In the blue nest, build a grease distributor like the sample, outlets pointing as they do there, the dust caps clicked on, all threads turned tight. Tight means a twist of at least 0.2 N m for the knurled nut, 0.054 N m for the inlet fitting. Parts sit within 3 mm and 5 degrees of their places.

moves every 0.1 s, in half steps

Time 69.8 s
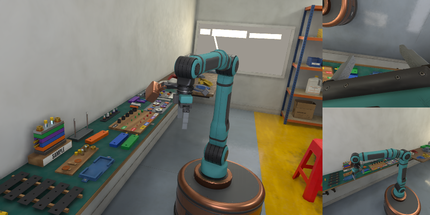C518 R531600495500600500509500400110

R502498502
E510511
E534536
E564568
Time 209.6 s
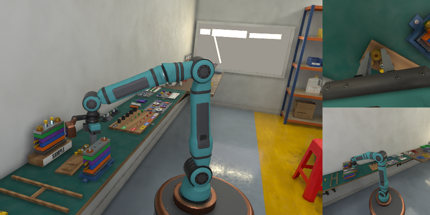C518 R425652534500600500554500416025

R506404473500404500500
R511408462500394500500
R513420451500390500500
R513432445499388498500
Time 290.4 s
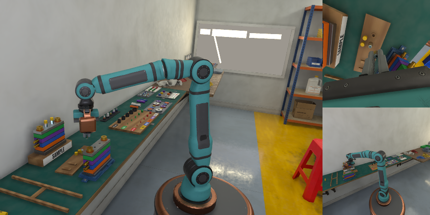C518 R422634521499600500591501542010

R539438431501382498500
R543448425500382500500
R546456424500382500500
R549464418500384500500
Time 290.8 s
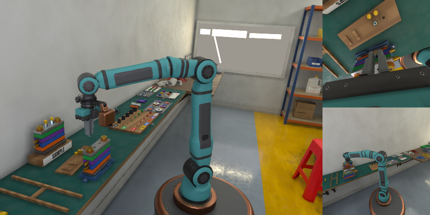C518 R429625508499600500541500591010

R551470414499386498500
R550480413499396498500
R548490417500408500500
R538508438500434500500
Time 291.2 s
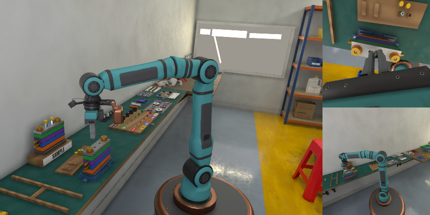C518 R437622493500600500480499598010

R526520461498456500500
R512520484
R504510495498492499500
hold
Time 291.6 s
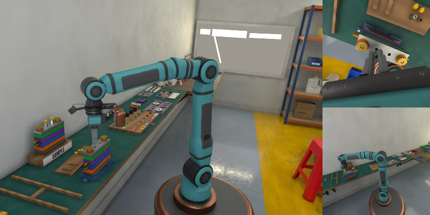C518 R440626489500600500467500594010

hold
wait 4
R501506503
R501514503
R501518503
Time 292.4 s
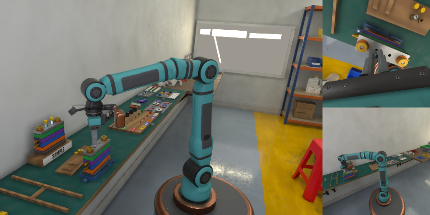C518 R439627489500600500467500595010

R501514503
hold
hold
R501500503500546500500
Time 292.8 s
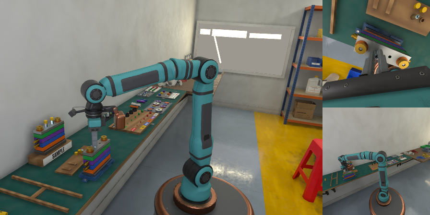C518 R439628489500600500467500595010

R501500503500590500500
R501500502500626500500
R502500502500634500500
R502500502500638500500
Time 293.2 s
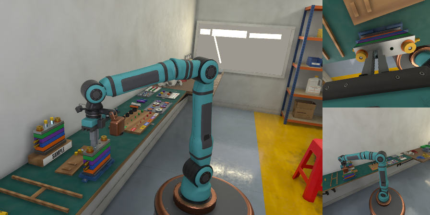C518 R439629489500600500538500593010

R501500502500638500500
R501500502500638500500
R501500502500636500500
R502500501500636500500
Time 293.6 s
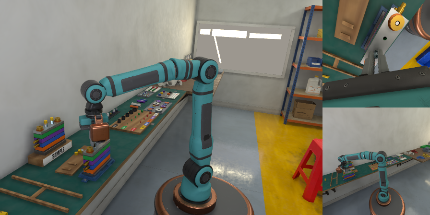C518 R439629489500600500594500535010

R502500501500636500500
R501500502500636500500
R500500502500638500500
R500500502500638500500
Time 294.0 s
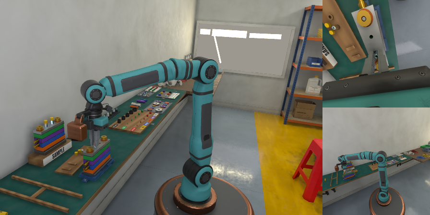C518 R439629489500600500589500455010

R501500502501638502500
R501500502501636502500
R501500501501636501500
R502500501500636500500
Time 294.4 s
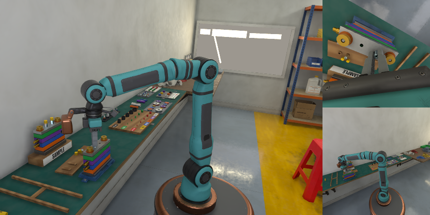C518 R440629489500600500528500404010

R501500503500636500500
R500500502500638500500
R500500502500638500500
R500500502500638500500
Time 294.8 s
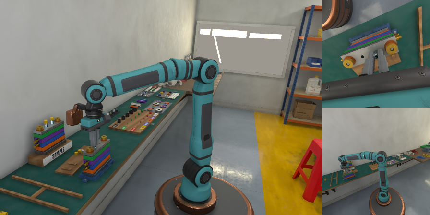C518 R439629489500600500448500414010

R501500502500636500500
R501500502500636500500
R502500501500636500500
R501500503500636500500
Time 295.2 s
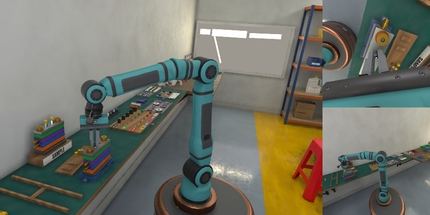C518 R439629489500600500402499479010

R501500503500636500500
R502500502500638500500
R500500502500630500500
R501500502500592500500
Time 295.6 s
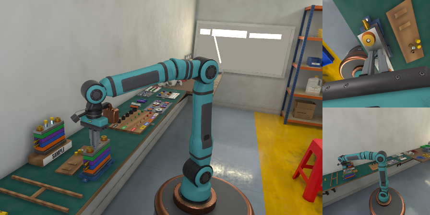C518 R439629489500600500417500556010

hold
R501500502500514500500
hold
hold
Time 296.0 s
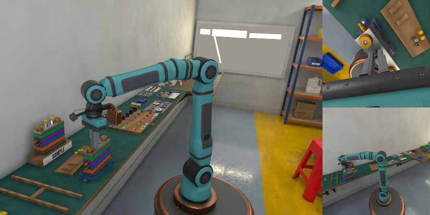C518 R439629489500600500424500565010

R501500502500500500510
R501500502500500500508
hold
hold
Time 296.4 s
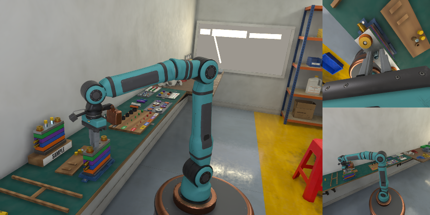C518 R439629489500600500424500565018

R501496502500494500500
R501496502500456500500
R501494502500414500500
R503494500500382500500
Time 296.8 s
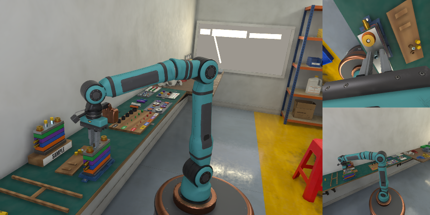C518 R439629489500600500408500539018

R503496501500370500500
R503498501500368500500
R502498502500368500500
R502498502498370500500
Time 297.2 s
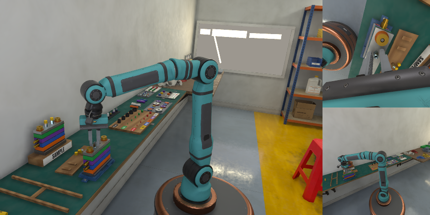C518 R439629489500600500408500461018

R501496502500370500500
R501498503500370500500
R502496501499368502500
R503498500498368501500
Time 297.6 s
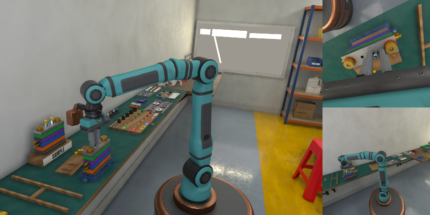C518 R439629489500600500463500407018

R504496503498368501500
R503498503500370500500
R500498502500370500500
R500498502500370500500
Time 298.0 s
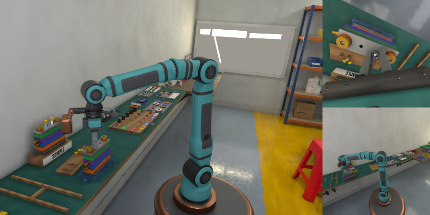C518 R439629489500600500531500405018

R502496501498368499500
R503496502498368499500
R503496503500368500500
R501498502500370500500
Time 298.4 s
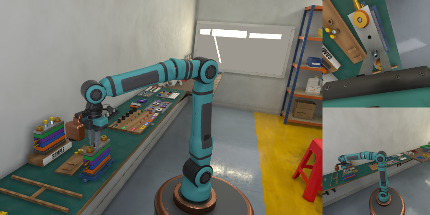C518 R440629489500600500590500456018

R501498502500370500500
R501498502500370500500
R500498502500368500500
R502498502500368500500
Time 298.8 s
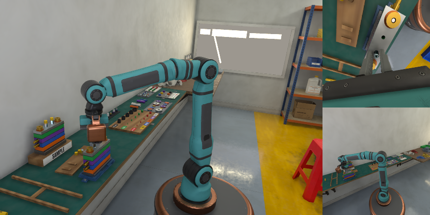C518 R439629489499600500594500533018

R502498501500368500500
R502496501498370499500
R501496501500376500500
R501498502502408499500
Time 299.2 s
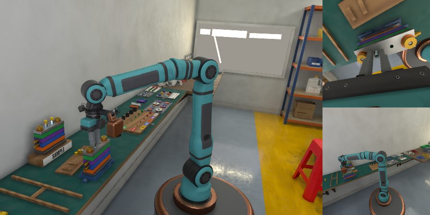C518 R439629489500600500543501590018

R501498502502444499482
R502498501500476500500
hold
hold
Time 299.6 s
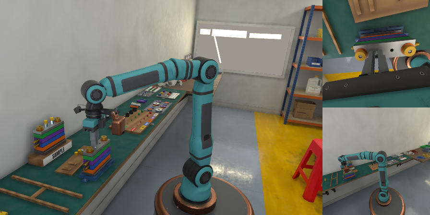C518 R439629489500600500518500598010

R500498502500508500500
R500498502500546500500
R500498502500588500500
R501498502500620500500
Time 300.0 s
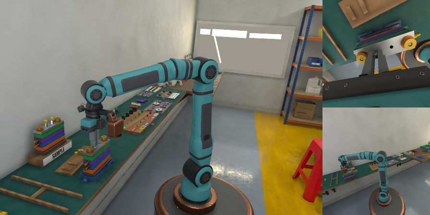C518 R439629489500600500548500588010

R501498502500630500500
R501498502498634501500
R501498501499634501500
R502498501499632502500
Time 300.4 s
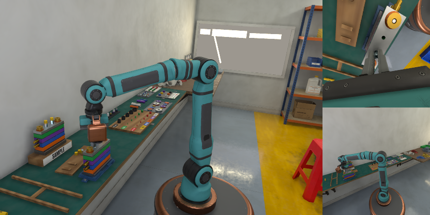C518 R439629489500600500597500526010

R502498501500632500500
R502498500500632500500
R502498502500632500500
R502498501500632502500
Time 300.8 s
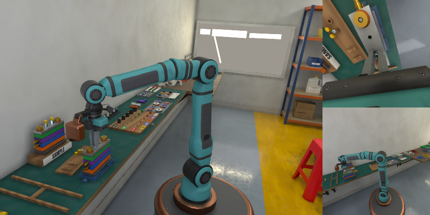C518 R439629489500600500590500457010

R501498502501632502500
R501498502501634502500
R501498501500634500500
R502498501500632500500
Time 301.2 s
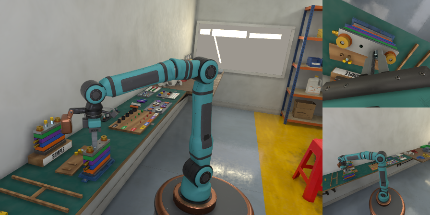C518 R439629489500600500532500405010

R502498501500632500500
R502498500500632500500
R502498502500634500500
R502498501500632500500
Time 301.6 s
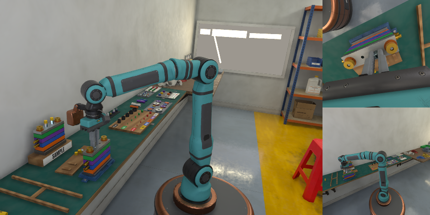C518 R439629489500600500445500417010

R501498502500632500500
R501498502500632500500
R502498501500632500500
R502498501500632500500
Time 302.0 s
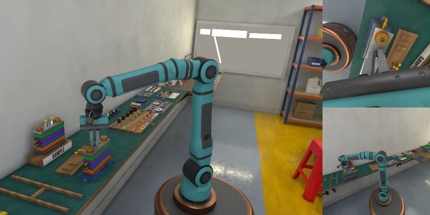C518 R439629489500600500402500482010

R502498501500632500500
R502498500500634500500
R502498500500626500500
R503498501500588500500
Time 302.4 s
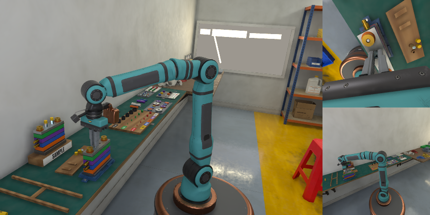C518 R439629489499600500417500556010

R501498502500544500500
hold
hold
hold
R501498502500500500510
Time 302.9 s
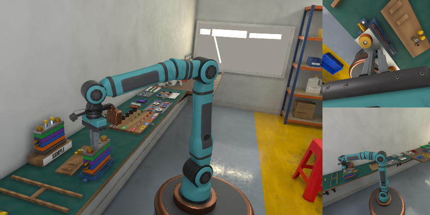C518 R439629489500600500424500565010

R501498502500500500508
hold
hold
R503496500500476500500
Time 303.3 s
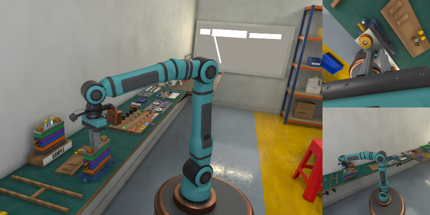C518 R439629489500600500424500565018

R503496500500434500500
R501496502500396500500
R501498502500374500500
R501498502500370500500
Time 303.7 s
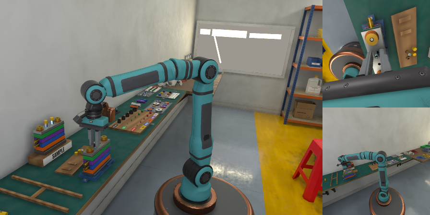C518 R439629489500600500402500520018

R502498502500368500500
R502496502500370500500
R502496502500368500500
R502496501500368500500
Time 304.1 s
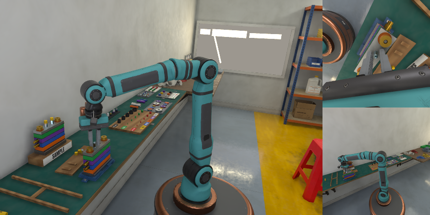C518 R439629489500600500417500444018

R502498501499368502500
R501498501499370501500
R502498503498370501500
R503498501500370500500
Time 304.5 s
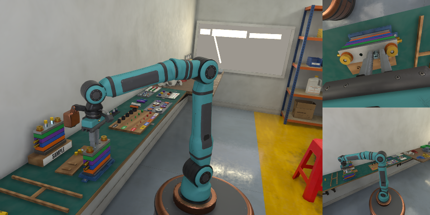C518 R439629489500600500482500402018

R502498502500368500500
R502496502500368500500
R502496502498368500500
R501496503498370499500
